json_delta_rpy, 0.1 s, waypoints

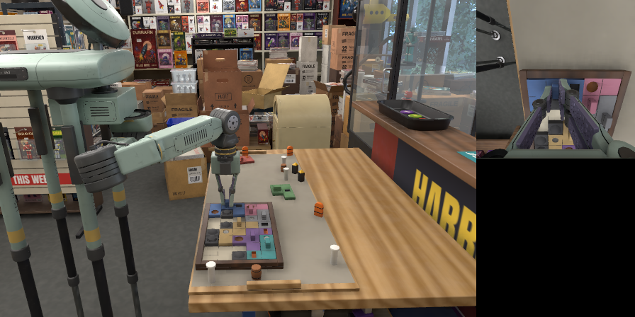R 530 -129 57, 0 0 -100, 100 -1 0, 11. Base. Camera 565 -1132 550, 0 94 -34, 100 -1 -2

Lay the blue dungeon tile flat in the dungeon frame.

{"arm": {"position": {"x": 0.0, "y": 0.0, "z": -5.0}, "grip": 0.00}, "base": {"forward": -0.2, "left": -0.4, "turn_left": 0.0}}
